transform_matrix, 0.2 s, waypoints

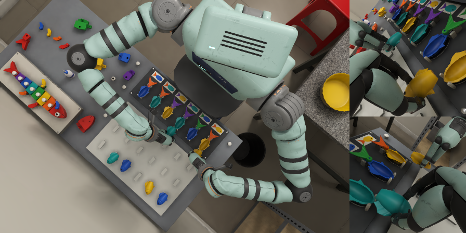R 363 20 869, -24 0 -97, -2 100 0, 15, tips 13 20 104, 13 57 105, 5 38 53. L 360 163 868, -1 1 -100, 0 100 1, 15, tips 13 -19 104, 13 -57 105, 5 -38 52. Base. Camera 354 42 1838, -7 -6 -100, -66 75 0
right matrix: -0.970 -0.018 -0.243 0.363 -0.018 1.000 -0.003 0.020 0.243 0.001 -0.970 0.869; gripper: 0.015; thumb: 0.013 0.020 0.104; index: 0.013 0.057 0.105; middle: 0.005 0.038 0.053
left matrix: -1.000 0.002 -0.006 0.360 0.002 1.000 0.005 0.163 0.006 0.005 -1.000 0.868; gripper: 0.015; thumb: 0.013 -0.019 0.104; index: 0.013 -0.057 0.105; middle: 0.005 -0.038 0.052
base: 0.000 0.000 0.000

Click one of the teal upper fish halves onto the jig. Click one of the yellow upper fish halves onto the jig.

right matrix: -0.969 -0.024 -0.245 0.364 -0.022 1.000 -0.009 0.020 0.245 -0.004 -0.969 0.869; gripper: 0.001; thumb: 0.014 0.033 0.101; index: 0.015 0.045 0.102
left matrix: -1.000 0.002 -0.006 0.360 0.002 1.000 0.005 0.164 0.006 0.005 -1.000 0.868; gripper: 0.001; thumb: 0.014 -0.034 0.100; index: 0.015 -0.043 0.101
base: -0.006 0.001 0.000
